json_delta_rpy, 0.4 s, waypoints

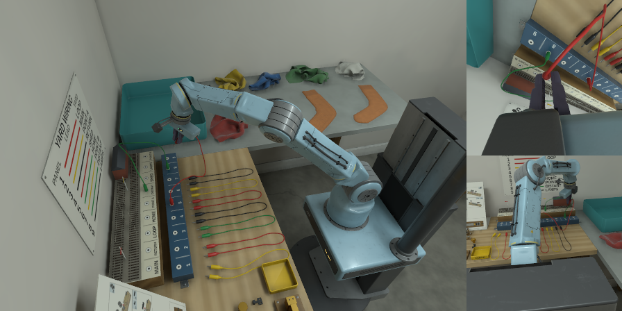R 653 -274 171, 26 -7 -96, -67 70 -24, 10. Base. Camera 620 564 865, -15 -71 -69, -98 20 0

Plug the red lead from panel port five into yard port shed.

{"arm": {"position": {"x": 40.0, "y": 27.1, "z": 4.7}, "rotation": {"roll": -7.2, "pitch": 6.6, "yaw": 41.5}, "grip": 0.01}}
